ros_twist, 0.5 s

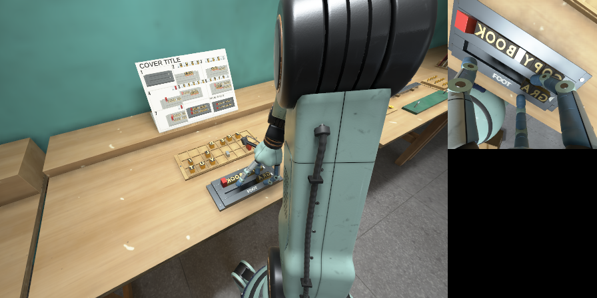R 187 -256 44, 7 18 -98, -39 -90 -19, 77, tips 0 -87 145, 22 11 146, -26 11 147. Base. Camera 27 145 577, 45 -57 -69, -78 -62 0

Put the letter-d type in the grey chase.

twist: {linear: {x: 0.116, y: -0.020, z: 0.133}, angular: {x: -0.01, y: 0.00, z: -0.02}}
gripper: {position: 0.075}
thumb: {thumb_x: 0.000, thumb_y: 0.000, thumb_z: 0.000}
index: {index_x: -0.014, index_y: 0.000, index_z: -0.001}
middle: {middle_x: 0.009, middle_y: -0.003, middle_z: 0.000}
cmd_vel: {linear: {x: 0.000, y: 0.000}, angular: {z: 0.000}}
